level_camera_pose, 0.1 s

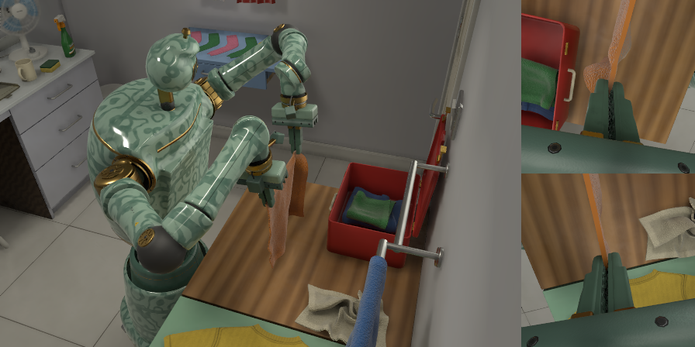R -10 736 842, 16 98 13, 93 -10 -36, 3. L 68 720 1032, 4 98 -20, -92 11 37, 3. Base. Camera 1026, -2 61 79, 100 4 0
R497684460516598513593490464003 L517680508504598480408511537003 B500500500

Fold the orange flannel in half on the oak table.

R497684460516598513593490464000 L517680508504598480408511537001
